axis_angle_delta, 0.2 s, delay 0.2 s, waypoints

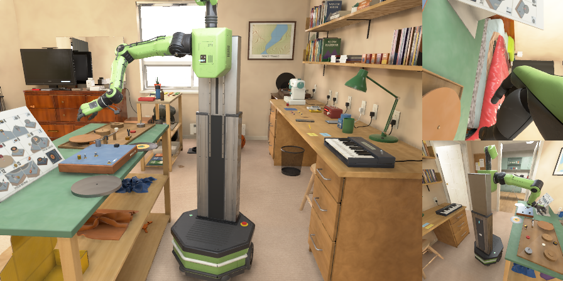R 284 -648 155, -32 -72 -62, 90 -43 4, 28, tips 15 17 124, 15 77 126, 6 44 75, -10 40 66. Base. Camera 1573 477 475, -92 -29 -27, -30 95 0

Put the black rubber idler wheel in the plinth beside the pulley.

position: 0.0 0.1 0.1; rotation: -0.73 0.66 -0.19 0.4; thumb: 0.0 0.0 0.0; index: 0.0 0.0 0.0; middle: 0.0 0.0 -0.1; ring: 0.0 0.0 0.0
base: -6.5 0.8 -13.8
